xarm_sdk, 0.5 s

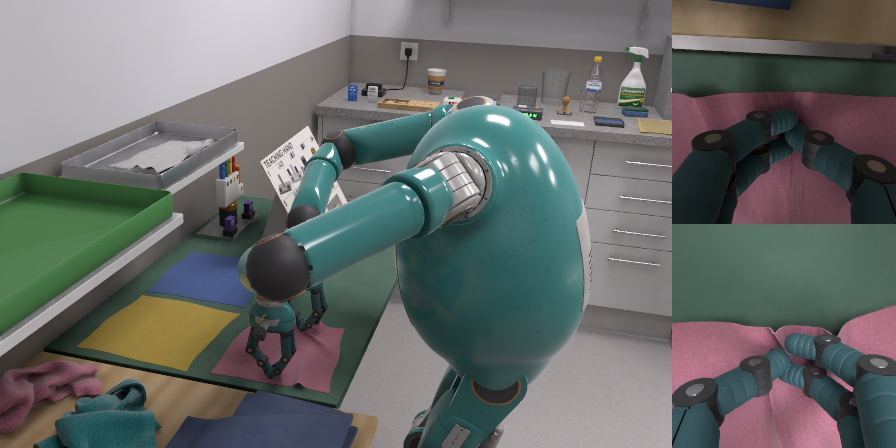R 332 68 17, 0 0 -100, -100 -3 0, 0, tips 0 -4 141, 12 9 143, -12 2 144. L 323 255 16, -2 -1 -100, 100 4 -2, 0, tips 0 9 144, 12 1 145, -12 0 146. Base. Camera -131 1350 776, 27 -89 -36, -95 -31 3
right.set_servo_cartesian([332.1, 68.2, 17.4, 179.9, -0.1, -88.1])
right.set_gripper_position(0)
right.move_thumb(0.0, -4.3, 141.4)
right.move_index(11.5, 8.7, 143.1)
right.move_middle(-11.5, 2.1, 144.4)
left.set_servo_cartesian([323.4, 254.6, 16.5, -179.0, 0.3, 92.0])
left.set_gripper_position(0)
left.move_thumb(0.0, 9.5, 144.2)
left.move_index(11.5, 1.2, 145.4)
left.move_middle(-11.5, 0.5, 145.8)
base.move(0.0, 0.0, 0.0)

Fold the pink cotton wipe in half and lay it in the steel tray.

right.set_servo_cartesian([332.2, 67.9, 15.8, 179.9, -0.2, -88.1])
right.move_thumb(0.0, 14.9, 129.6)
right.move_index(11.5, -5.2, 137.2)
right.move_middle(-11.5, -16.5, 134.5)
left.set_servo_cartesian([322.4, 255.0, 20.8, -178.7, 0.2, 92.1])
left.set_gripper_position(45)
left.move_thumb(0.0, 15.1, 145.8)
left.move_index(11.5, -15.4, 146.6)
left.move_middle(-11.5, -13.2, 146.9)
base.move(-0.1, -0.1, 0.0)
